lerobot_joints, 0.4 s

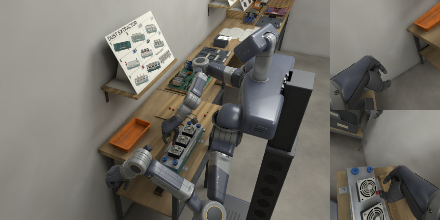R joints 11 84 -97 109 50 -65 62, 376 99 107, 0 0 -100, 70 71 0, 12, tips 15 28 124, 15 65 125, 7 44 66, -10 42 59, -22 41 54. L joints 93 59 -61 101 65 -84 -7, 418 465 153, -1 0 -100, -100 1 1, 11, tips 15 -29 125, 15 -65 126, 7 -44 74, -10 -40 66, -21 -39 60. Torso joints 553. Base. Camera -69 1030 1064, 36 -72 -59, -90 -45 -1
{"right_j1.pos": 10.9, "right_j2.pos": 84.1, "right_j3.pos": -96.9, "right_j4.pos": 108.9, "right_j5.pos": 50.0, "right_j6.pos": -65.2, "right_j7.pos": 61.8, "right_grip.pos": 12, "right_thumb_x.pos": 14.6, "right_thumb_y.pos": 27.9, "right_thumb_z.pos": 124.1, "right_index_x.pos": 15.2, "right_index_y.pos": 64.9, "right_index_z.pos": 125.2, "right_middle_x.pos": 6.8, "right_middle_y.pos": 43.9, "right_middle_z.pos": 66.4, "right_ring_x.pos": -9.8, "right_ring_y.pos": 41.7, "right_ring_z.pos": 59.4, "right_little_x.pos": -21.9, "right_little_y.pos": 40.7, "right_little_z.pos": 53.9, "left_j1.pos": 92.9, "left_j2.pos": 59.0, "left_j3.pos": -61.3, "left_j4.pos": 101.2, "left_j5.pos": 65.4, "left_j6.pos": -83.8, "left_j7.pos": -7.5, "left_grip.pos": 11, "left_thumb_x.pos": 15.5, "left_thumb_y.pos": -28.8, "left_thumb_z.pos": 124.6, "left_index_x.pos": 15.3, "left_index_y.pos": -65.3, "left_index_z.pos": 125.9, "left_middle_x.pos": 6.6, "left_middle_y.pos": -43.6, "left_middle_z.pos": 73.8, "left_ring_x.pos": -10.0, "left_ring_y.pos": -40.0, "left_ring_z.pos": 66.1, "left_little_x.pos": -21.4, "left_little_y.pos": -38.9, "left_little_z.pos": 59.5, "t1.pos": 552.7, "forward.pos": 0.0, "left.pos": 0.0, "turn_left.pos": 0.0}

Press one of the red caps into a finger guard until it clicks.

{"right_j1.pos": 10.6, "right_j2.pos": 83.1, "right_j3.pos": -98.9, "right_j4.pos": 107.9, "right_j5.pos": 48.3, "right_j6.pos": -63.5, "right_j7.pos": 62.5, "right_grip.pos": 12, "right_thumb_x.pos": 14.7, "right_thumb_y.pos": 27.5, "right_thumb_z.pos": 124.2, "right_index_x.pos": 15.0, "right_index_y.pos": 65.6, "right_index_z.pos": 125.2, "right_middle_x.pos": 6.2, "right_middle_y.pos": 43.5, "right_middle_z.pos": 72.1, "right_ring_x.pos": -9.8, "right_ring_y.pos": 40.8, "right_ring_z.pos": 64.7, "right_little_x.pos": -21.3, "right_little_y.pos": 39.4, "right_little_z.pos": 59.1, "left_j1.pos": 92.5, "left_j2.pos": 59.2, "left_j3.pos": -61.2, "left_j4.pos": 100.8, "left_j5.pos": 65.4, "left_j6.pos": -83.8, "left_j7.pos": -7.5, "left_grip.pos": 11, "left_thumb_x.pos": 16.0, "left_thumb_y.pos": -28.9, "left_thumb_z.pos": 124.4, "left_index_x.pos": 15.2, "left_index_y.pos": -65.2, "left_index_z.pos": 125.8, "left_middle_x.pos": 6.5, "left_middle_y.pos": -43.8, "left_middle_z.pos": 74.0, "left_ring_x.pos": -10.1, "left_ring_y.pos": -39.9, "left_ring_z.pos": 66.1, "left_little_x.pos": -20.7, "left_little_y.pos": -39.1, "left_little_z.pos": 59.6, "t1.pos": 551.4, "forward.pos": 0.0, "left.pos": 0.1, "turn_left.pos": 0.0}
